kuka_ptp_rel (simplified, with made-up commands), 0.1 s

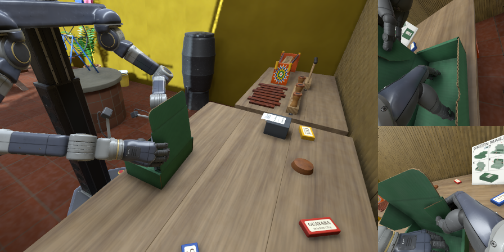R joints 59 54 -95 86 104 -21 12, 559 -73 943, 4 87 -50, 99 1 10, 5, tips 15 39 121, 21 58 123, 5 59 123, -13 66 121, -27 67 109. L joints 29 51 -90 82 52 -52 -2, 478 -5 801, -3 6 -100, -55 83 7, 96, tips 15 12 123, 21 -106 124, 4 -110 125, -13 -107 122, -28 -103 103. Torso joints 599. Base. Camera 870 -460 1334, -40 75 -53, 88 48 1

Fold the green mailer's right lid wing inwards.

R: PTP_REL {A1 -0.21, A2 -0.11, A3 0.33, A4 -0.34, A5 0.16, A6 -0.23, A7 -0.30}
R: GRIP(0.0)
R: SET_thumb({thumb_x 0.4, thumb_y 1.9, thumb_z -0.8})
R: SET_index({index_x -0.2, index_y -1.4, index_z -0.7})
R: SET_middle({middle_x -0.1, middle_y -1.3, middle_z -0.5})
R: SET_little({little_x 0.0, little_y -1.5, little_z 0.0})
